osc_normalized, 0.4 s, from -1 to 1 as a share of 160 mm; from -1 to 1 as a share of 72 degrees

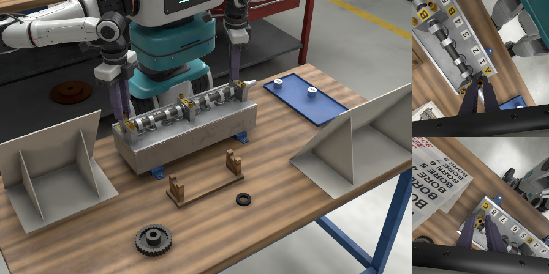R 285 -357 170, 3 -1 -100, -41 91 -2, 23. L 329 21 170, 0 0 -100, -88 48 0, 12. Base. Camera 1321 -900 995, -61 49 -62, 63 78 0

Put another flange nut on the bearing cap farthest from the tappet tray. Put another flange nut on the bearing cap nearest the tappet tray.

[0.016, 0.001, -0.004, 0.004, 0.016, 0.000, 0.64, 0.000, 0.000, 0.000, 0.000, 0.000, 0.000, 0.99, 0.000, 0.000, 0.000]
